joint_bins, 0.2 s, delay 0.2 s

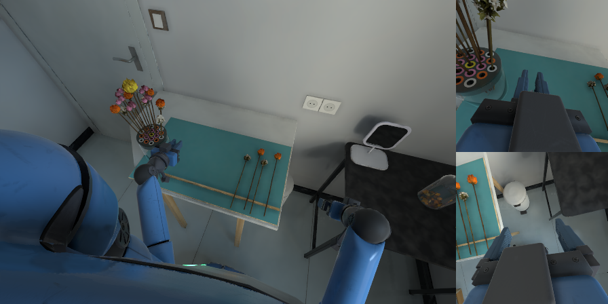R joints 1 -9 134 0 -93 0, 459 -220 179, 53 0 -85, 0 -100 0, 94. L joints 39 -11 115 41 -48 -47, 504 422 171, 92 11 -39, 11 -99 -4, 18. Torso joints 737. Base. Head 22 54. Camera 98 27 833, 55 22 -81, 37 -93 0

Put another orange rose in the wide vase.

128 128 128 128 128 128 255 92 136 130 81 100 176 49 128 128 128 128 128 128
